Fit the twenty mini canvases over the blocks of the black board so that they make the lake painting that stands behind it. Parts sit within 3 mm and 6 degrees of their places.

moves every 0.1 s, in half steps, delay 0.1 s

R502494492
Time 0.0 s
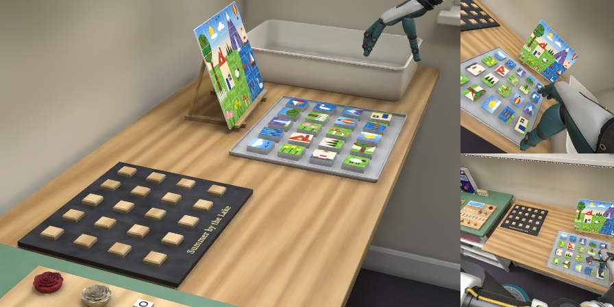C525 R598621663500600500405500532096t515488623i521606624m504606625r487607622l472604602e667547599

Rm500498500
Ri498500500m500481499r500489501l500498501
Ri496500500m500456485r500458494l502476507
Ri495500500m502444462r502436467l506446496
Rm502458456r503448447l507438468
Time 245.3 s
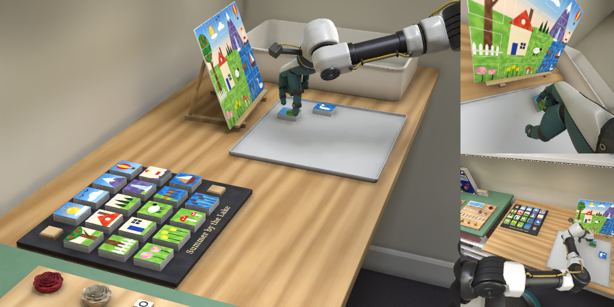C525 R541655664499600500474500597036t515512624i515582625m506544574r490540566l479539560e626590619

R591504590500576500500
R582512578500566500500
R563520554498550500500
R545524534498534500500
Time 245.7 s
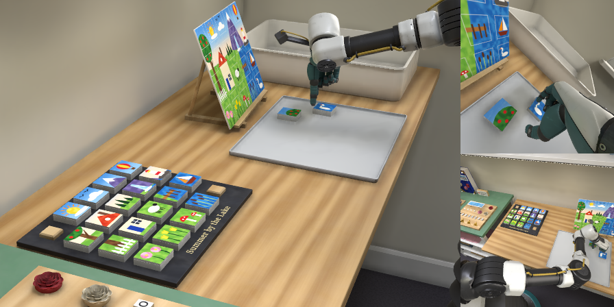C525 R559656684499600500527500596036t515512624i515582625m506544574r490540566l479539560e622589618

R525518514500518498500
R512508503500508498500
hold
R503496497502502500500
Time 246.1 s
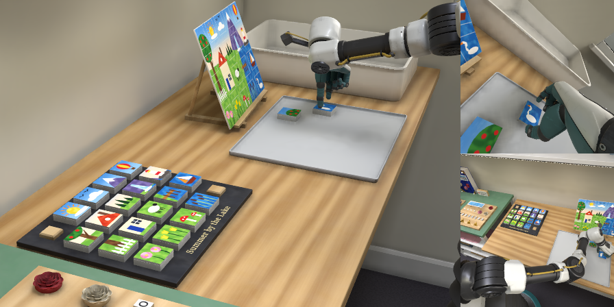C525 R565660690500600499542501591036t515512624i515582625m506544574r490540566l479539560e616593615

hold
R501496496500500500500
hold
hold
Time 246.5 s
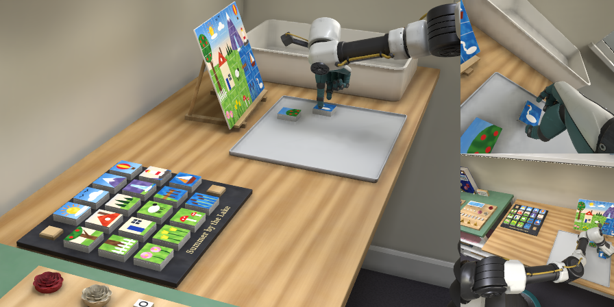C525 R565661690500600500543500590036t515512624i515582625m506544574r490540566l479539560e616593614

hold
hold
R503494497
R503492495
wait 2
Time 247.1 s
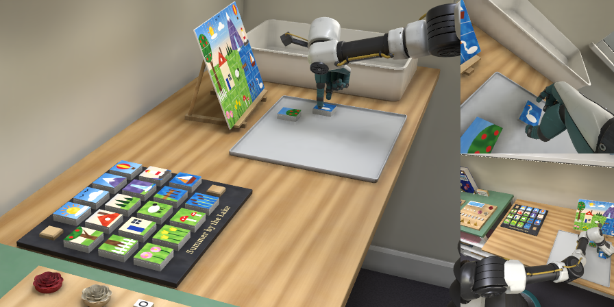C525 R565660690500600500543501590036t515512624i515582625m506544574r490540566l479539560e616593615

hold
R503502495
R505510495
R503518495
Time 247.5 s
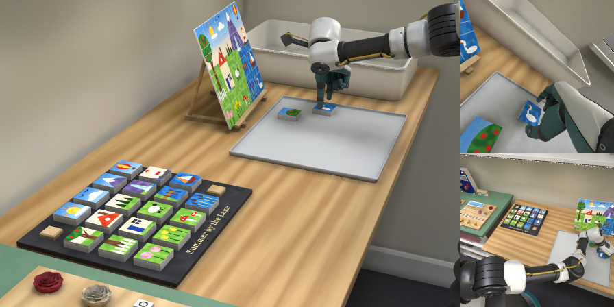C525 R565661689500600500543501590036t515512624i515582625m506544574r490540566l479539560e616593615

R501522494t500505500i500495500
R501518494
Ri500495500
Rt500504500i500495500
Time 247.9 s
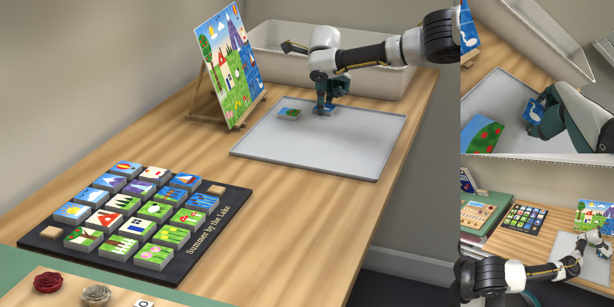C525 R565666689500600499543501590031t515515624i515578625m506544574r490540566l479539560e613596612

Rt501514498i502486498m500500497r500500498l500500498
R503496497t502524495i503477495r500500497
Rt501522495i502479495m500500497l501500497
Rt501520496i501481496m500500497r500500497
R503490497t501515498i501485498m500500497r500500497l501501497
